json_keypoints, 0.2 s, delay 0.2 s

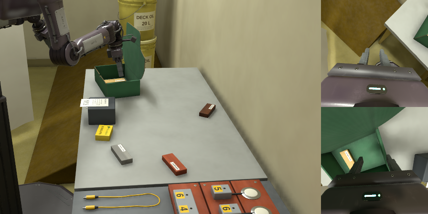R 475 -169 120, 13 -12 -98, -68 -74 0, 69. L 403 278 150, 47 0 -88, 0 -100 0, 30. Base. Camera -729 -1484 776, 68 60 -43, 67 -74 3
{"right": {"points": [459.1, -155.1, 238.5, 504.6, -136.3, 120.4, 444.4, -201.8, 120.3]}, "left": {"points": [346.6, 278.1, 256.1, 402.9, 253.2, 150.1, 402.9, 303.7, 150.2]}, "base": [0.0, 0.0, 0.000]}

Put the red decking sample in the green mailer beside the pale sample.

{"right": {"points": [418.9, -240.5, 238.1, 466.5, -230.5, 119.7, 395.5, -284.1, 120.1]}, "left": {"points": [346.9, 278.4, 256.0, 403.1, 253.5, 149.9, 403.1, 303.9, 150.1]}, "base": [0.0, 0.1, 0.000]}
